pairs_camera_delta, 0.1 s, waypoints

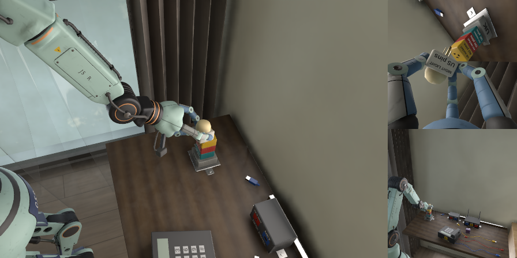R 8 -3 865, 69 22 69, -55 -45 70, 31, tips 0 -55 146, 7 4 146, -7 4 145. Base. Camera 847, 4 -63 -78

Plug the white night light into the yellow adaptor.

position x=+13 y=-20 z=+16 rotation rx=+10.9 ry=+7.0 rz=+4.0 grip=-15 thumb thumb_x=+0 thumb_y=+12 thumb_z=-1 index index_x=-4 index_y=-9 index_z=-4 middle middle_x=+3 middle_y=-7 middle_z=-3 | base forward=+0 left=-1 turn_left=+0.0
